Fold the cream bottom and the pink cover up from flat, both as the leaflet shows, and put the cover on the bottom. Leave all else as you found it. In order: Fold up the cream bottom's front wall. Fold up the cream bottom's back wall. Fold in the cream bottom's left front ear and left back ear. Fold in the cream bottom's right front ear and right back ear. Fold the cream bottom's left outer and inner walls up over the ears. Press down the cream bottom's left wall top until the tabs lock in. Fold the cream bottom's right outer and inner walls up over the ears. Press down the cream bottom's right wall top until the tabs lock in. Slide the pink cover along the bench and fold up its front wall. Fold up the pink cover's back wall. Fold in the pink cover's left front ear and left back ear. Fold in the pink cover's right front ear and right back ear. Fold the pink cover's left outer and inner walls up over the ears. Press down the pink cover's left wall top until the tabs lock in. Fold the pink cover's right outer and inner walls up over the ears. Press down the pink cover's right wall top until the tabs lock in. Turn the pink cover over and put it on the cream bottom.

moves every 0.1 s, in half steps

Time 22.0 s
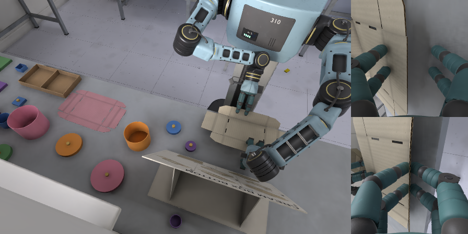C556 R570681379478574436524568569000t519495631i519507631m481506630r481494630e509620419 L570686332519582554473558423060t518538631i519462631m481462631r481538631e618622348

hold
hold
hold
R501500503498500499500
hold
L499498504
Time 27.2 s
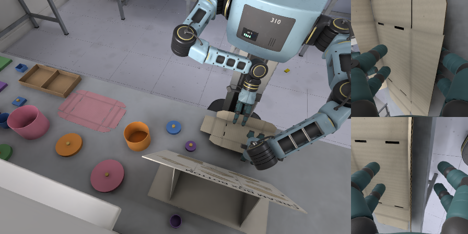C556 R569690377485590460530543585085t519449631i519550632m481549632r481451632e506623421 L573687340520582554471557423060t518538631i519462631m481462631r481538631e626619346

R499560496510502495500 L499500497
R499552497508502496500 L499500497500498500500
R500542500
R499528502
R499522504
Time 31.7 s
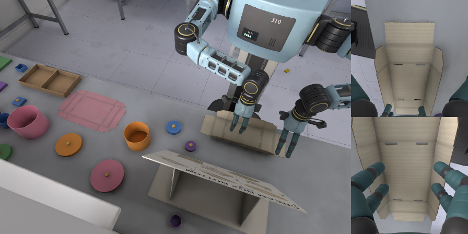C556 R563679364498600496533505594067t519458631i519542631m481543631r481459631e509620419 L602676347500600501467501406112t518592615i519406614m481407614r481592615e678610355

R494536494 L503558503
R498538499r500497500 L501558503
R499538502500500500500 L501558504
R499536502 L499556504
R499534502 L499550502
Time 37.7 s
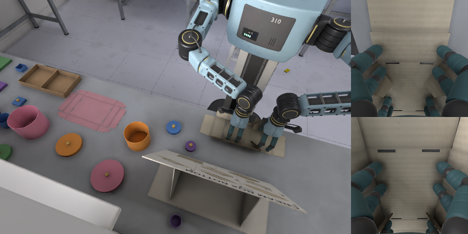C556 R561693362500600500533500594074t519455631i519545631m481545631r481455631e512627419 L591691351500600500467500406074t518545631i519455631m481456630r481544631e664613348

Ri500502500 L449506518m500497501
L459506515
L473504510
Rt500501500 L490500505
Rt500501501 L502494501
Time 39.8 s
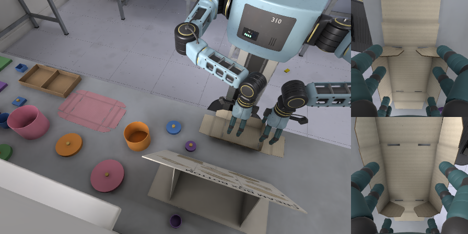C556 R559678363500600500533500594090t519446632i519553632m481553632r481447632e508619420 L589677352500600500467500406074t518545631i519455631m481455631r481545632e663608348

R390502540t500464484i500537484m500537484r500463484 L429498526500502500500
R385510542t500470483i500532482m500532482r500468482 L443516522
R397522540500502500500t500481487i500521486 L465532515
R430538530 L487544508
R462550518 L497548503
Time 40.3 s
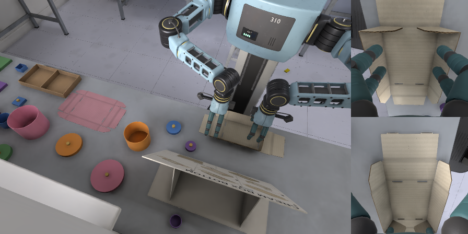C556 R539681369500600499534501594111t519406614i519593614m481594614r481407614e494620431 L579680355500600500466501406074t518545631i519455631m481455631r481545632e653609345

R484560509 L499550502
R495562502 L501550503
R497556501 L501544503
R499546502 L501536503
R501530503 L501524503
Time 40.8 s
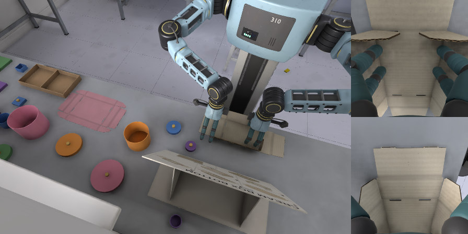C556 R537691370500600500534500594111t519407614i519593614m481595613r481406613e493625432 L579688355500600501466501406074t518545631i519455631m481455631r481545632e651612345

hold
R501506503
hold
hold
hold
R501496503t500513509i500487509m500486509r500513509 L502508501
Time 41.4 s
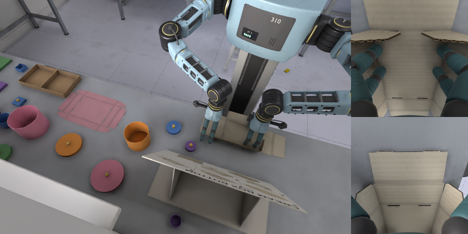C556 R537694370500600500534500594111t519407614i519593614m481595613r481406613e494626432 L579691355500600500466500406074t518545631i519455631m481455631r481545632e651613345

R502494501 L504516499
R504492499t500513508i500487508m500502498r500499499 L504524499e492504499
R504492499t500510506i500490506 L503524499
R504492499t500510506i500491505 L500520500
R503492499t500513507i500487508 L502522501
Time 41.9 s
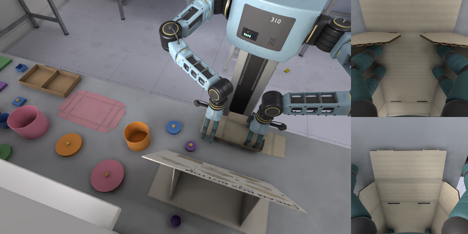C556 R538693370500600500534500594111t519424625i519578624m481593615r481409616e494626432 L579693355499600500466500406075t518545631i519455631m481455631r481545631e651613345

R503492497t500512505i500488506 Lr500501500
R503494497t500511503i500488504
R503494497t500513501i500489502
R503494497t500513500i500486501
Rt500512500i500488500 Lt500500501i500500501
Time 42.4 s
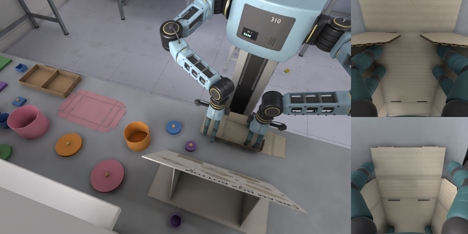C556 R539691370500600500534500594096t519446631i519558631m481595613r481408615e494625431 L579693355500600500466500406075t518545631i519455631m481454631r481545631e651613345

Rt500505500i500489500
Rt500505500i500496500
Ri500496500
Rt500501500i500499500m500499501r500501501 L501522503500500500500
Rt500504500i500492500m500494505r500507505
Rt500501500i500497500m500495504r500505504
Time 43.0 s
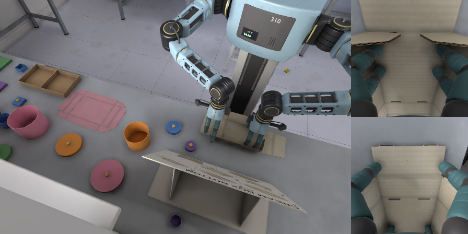C556 R539691370500600500534500594077t519454631i519547631m481593614r481409616e495625431 L579693355500600500466500406075t518545631i519455631m481454631r481545631e651613345

Rm500488508r500513508 Lr500502501
Rm500489506r500512507
Rm500489506r500511506
Rm500490506r500502501 L502522501t501500500r500502500
R499502497t500505500i500494500m500499501r500502501
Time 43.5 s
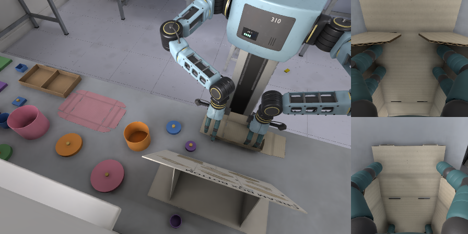C556 R539691370500600499534501594074t519455631i519545631m481580623r481420623e494625431 L579693355500600500466500406075t519546631i519455631m481455631r481545631e651613345

Rt500507500i500490500m500498502r500504502
Rt500508500i500489500m500495502r500507504
Rt500507500i500490500m500492504r500509505
Rt500506499i500492499m500491504r500510505
Rt500506499i500493499m500491505r500510505 Lm500501501
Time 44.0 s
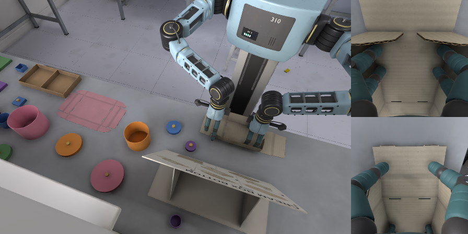C556 R539691369500600500534500594051t519465631i519532631m481575625r481427626e495625431 L579693355500600500466500406075t519545631i519455631m481455631r481545631e651613345

Rt500507499i500492498m500490505r500511505
Rt500507499i500492498m500489505r500511505 Li500500501
Rt500487501i500517501m500488503r500511503
Rt500483501m500472501r500525500
Rm500472500r500525499 Lt500500501
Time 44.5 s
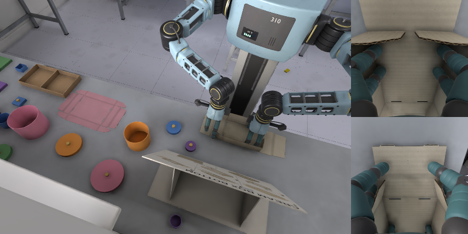C556 R539691369500600500534500594061t519460631i519537631m481558631r481443632e495625431 L579693355500600500466500406075t519545631i519455631m481455631r481545631e651613345

Rm500476498r500522497
Rm500486497r500514497
R508500496m500492498r500508498
R517500493m500497500r500503500 Li500499501
R529502489m500501501r500499501
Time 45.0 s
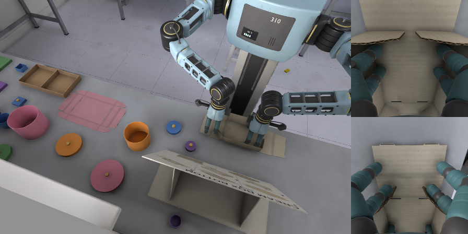C556 R539691369500600500534500594074t519455631i519545631m481534629r481465629e495625430 L579693355500600500466500406075t519545631i519455631m481455631r481546631e651613345

R539502486m500504501r500496501
R544500484m500506501r500495501
R547498483m500507501r500494501
R548498483m500507501r500494501 Lt499500500
R551502482m500506501r500494501 Lr500500501
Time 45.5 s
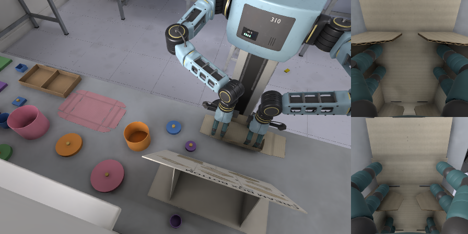C556 R547691366500600500534500594074t519455631i519545631m481542631r481458630e501626426 L579693355500600500466500406074t519545631i519455631m481454631r481546631e650613345

R553504483m500505501r500495501 Lr500500501
R551506482r500496501 Lr500500501
R541506485m500503500r500497501 Lr500499500
R527506489
R512502496m500502500
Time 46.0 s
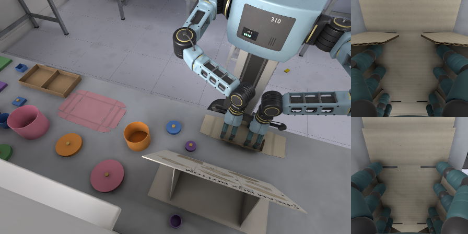C556 R556692363500600500534500594074t519455631i519545631m481546631r481454632e507626421 L579693355500600500466500406075t518545631i519454631m481454631r481546631e651613345

R500496500
R483478505r500498499
R469456510r500499499 Lt500501500
R464432513m500501499r500500499 L501510503
R466418511m500499500r500501500 L501492503i500499500
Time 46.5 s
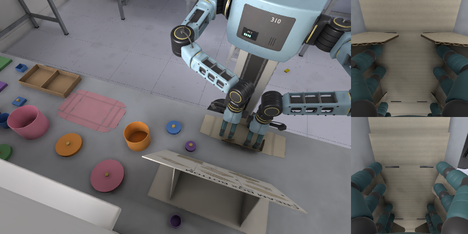C556 R553687364500600499534500594074t519455631i519545631m481547631r481454631e504624423 L579693355500600500466500406075t518545631i519455631m481454631r481546631e650613345

R476428508m500499500 L502450501i500499500
R487452506 L502402501
R496474505 L502394505i500500499
R500488506 L502426505t500499500m500499500
L501464504i500501500m500499499
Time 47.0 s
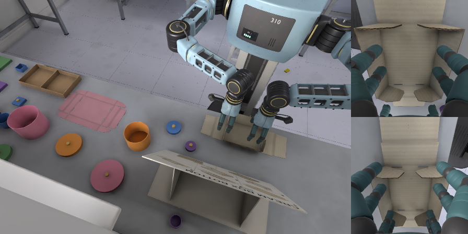C556 R550678365500600500534500594074t519455631i519545631m481546631r481454631e501620424 L579681355499600500466500406076t518546631i519454631m481455632r481545631e654609345

hold
hold
hold
hold
hold
hold
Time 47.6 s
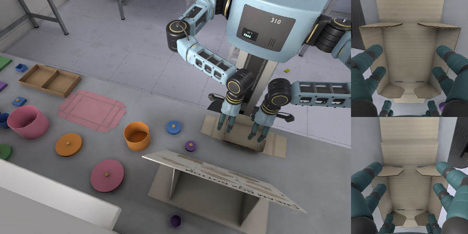C556 R550677365500600500534500594074t519455631i519545631m481546631r481455631e501620424 L579678355500600500466500406074t518545631i519455631m481455631r481545631e654608345

R501500504
hold
hold
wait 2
R523500495t500490500i500510500m500509500r500490500 L511498500495512507500t500491500i500509500m500510500r500491500
R545502488t500482500i500522499m500521499r500479499 L521494495493524514500t500488500i500511500m500513500r500488500
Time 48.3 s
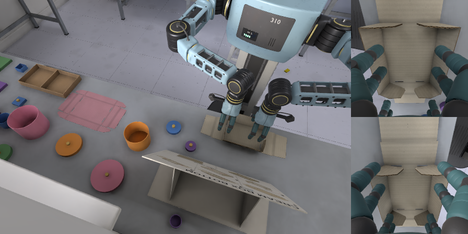C556 R552677365500600500534500594085t519449631i519550632m481550632r481450632e501620424 L580678355499600499464499407066t518540631i519459631m481459631r481541631e654608345

R559512483t500471493i500532492m500532492r500468492 L538490490489542526500t500488500i500511500m500512500r500489500
R562524482t500463483i500538483m500538483r500462483 L549486488483554534500t500488500i500512500m500512500r500488500
R545534486t500470483i500530482m500531482r500469482 L556486486482560538500t500499500i500502500m500502500r500498500
R527538495t500482488i500519487m500519487r500481487 L557486484479564541500t500495499i500508499m500508499r500492499
R511540500 L557486484479564541500t500496500i500505500m500505500r500495500
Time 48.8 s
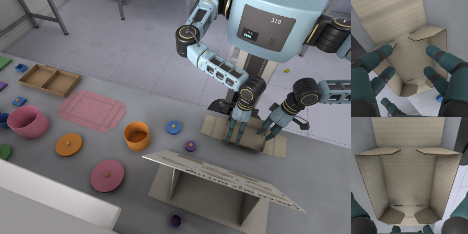C556 R561682362500600500534500594111t519407614i519593614m481593614r481407614e510622419 L589676351474596494436478426042t518529631i519471631m481471631r481529631e676611354

R501540503 L557484484479566541500i500505500r500495500
R499536502 L557484484479566541500t500497499i500505499m500505499r500495499
R499530502 L559484483479566541500t500492498i500514497m500513497r500486497
R499520502 L558486480479566541500t500499500i500501500m500500501r500499500
L559484478479566541500t500502501m500497501e558520595
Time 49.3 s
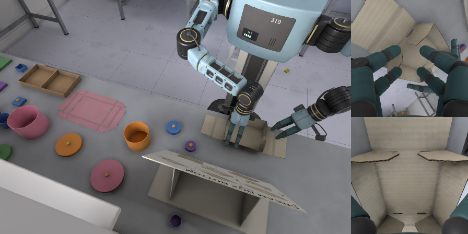C556 R561688362500600500534500594111t519406613i519595613m481594613r481406613e511625419 L598673348449586499421454459025t518522630i519481630m481481630r481519630e697614374

L557486478479566541500
L554488479479564541500
L544502484481554536500
L534516489486542529500
L521518495490526518500
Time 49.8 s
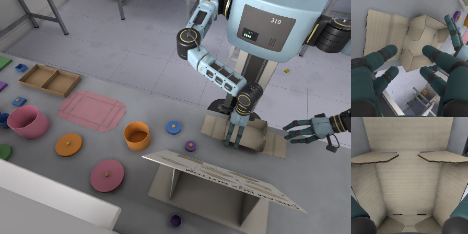C556 R561689362500600500534500594111t519406613i519595613m481594613r481406613e510625419 L608673344431571514428430498034t518525631i519475631m481475631r481524631e703617385

hold
hold
hold
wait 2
R499496502t500507505i500493505m500493505r500507505 L499500502500502500500
R499492502t500513509i500486509m500487509r500513509 L502500501499504502500
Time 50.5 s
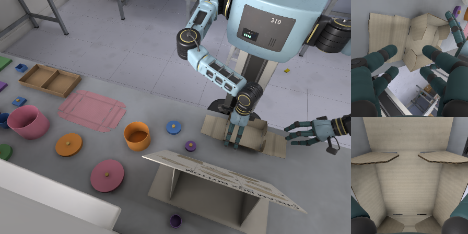C556 R561689362500600500534500594111t519407614i519593614m481593614r481407614e510625419 L609674344430570515430429502034t518525631i519475631m481475631r481524631e703618386

R499488502t500513508m500487508 L504502501499506504500
R499488502t500513508i500487508m500488508r500512507 L506504500498508506500
R499488502t500497498i500503498m500489507r500511506 L507504498496508505500
R499490502m500502499r500509506 L507504498496510505500
R499490502t500497498i500502499m500500499r500507505 L507504498496510505500
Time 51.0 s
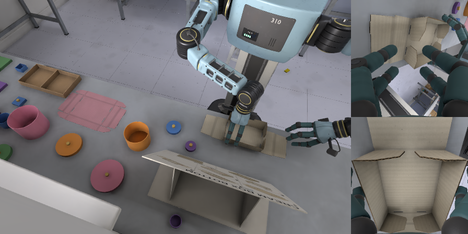C556 R561687362500600500534500594111t519418621i519583621m481578624r481423624e510624419 L610675344429568517432427506034t518525631i519475631m481475631r481524631e703618385

R501492503t500510505i500489506m500492504r500505502 L509504499497510508500
R501492503t500515508i500482510m500484508r500510504 L509504499497510508500
Rt500515507i500480509m500480508r500514504 L508504501497510508500
Ri500485506m500484506 L509504499496510505500
R499498504t500511505i500484506m500483506r500515505 L507504498496510505500
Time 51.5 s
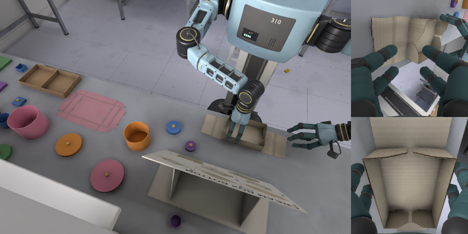C556 R561686361500600500534500594111t519432628i519566629m481564630r481436630e510624419 L612676343427565522436424512034t518525631i519475631m481475631r481524631e703618385

R494496504498500493500t500520506i500476505m500475504r500523504 L507504498496510505500
R490494505495500485500 L507504498496510505500
R487494506492500476500m500477503r500523504 L508504501498510506500
R485492507489500471500m500478503 L506504500498510506500
R485492507488500468500 L506502500498508506500
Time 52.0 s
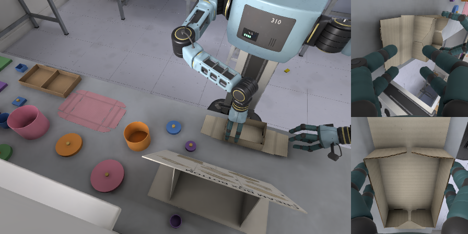C556 R560685362510599496534500594107t519438631i519562631m481561631r481438631e505625422 L613677342426562525440422518034t518525631i519475631m481475631r481524631e702618383

R485494507489500471500 L506502500496506505500
R489494507 L504500499497504503500
R494498504496500488500
hold
hold
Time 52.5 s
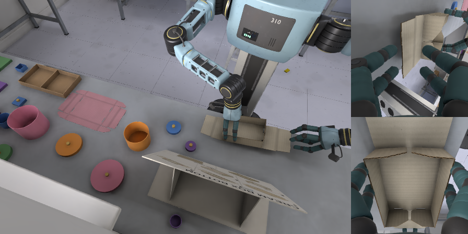C556 R558684362522597492534500594107t519438631i519562631m481561631r481438631e499628428 L614677342425561526442421521034t518525631i519475631m481475631r481524631e702618383

hold
L489510507502500505500
L475520510504500508500
L453524517503500510500e482488462
L439520523
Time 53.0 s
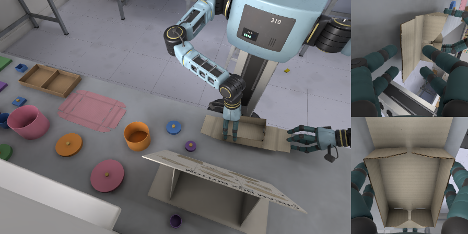C556 R558684362522597491534500594107t519438631i519562631m481561631r481438631e499628428 L611679343424558528445419520034t518525631i519475631m481475631r481524631e701618381

L440512525501500503500
L450502521
R499500502500500500500 L467490516499500497500
R501500503501500503500 L480482510498500493500
R504502501504500508500 L484478509496500488500
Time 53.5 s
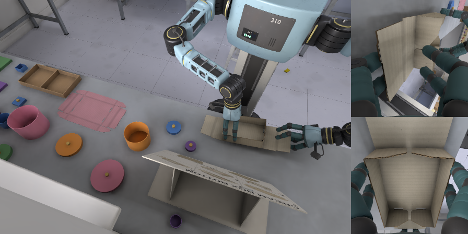C556 R558684362522597492534500594107t519438631i519562631m481561631r481438631e499627427 L602680346424558528445419520034t518525631i519475631m481475631r481524631e698616376

R506502500505500510500 L485476507493500483500
R506504500505500515500 L482476508492500480500
R509504499505500517500 L478478509489500477500
R511506500507500517500 L473480511490500475500
R511506500508500520500 L467482514490500473500m500502500
